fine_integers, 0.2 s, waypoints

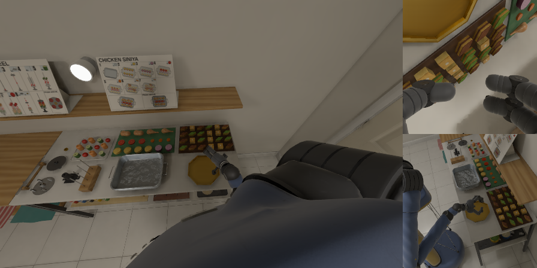R 484 -324 176, 82 -13 -55, 52 57 64, 36, tips 0 -30 158, 15 29 160, -15 29 160. Base. Head -29 52. Camera 114 -43 950, 55 -30 -78, -48 -88 0
48394,-32352,17645,10737,19048,4153,3571,0,-2962,15840,1517,2858,15977,-1517,2858,15977,0,0,0,-5003,8996

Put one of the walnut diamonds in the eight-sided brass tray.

51464,-32511,15060,12334,19536,3794,3296,0,-2863,15841,1517,2670,15977,-1517,2670,15977,-6,-7,-5,-4984,8998
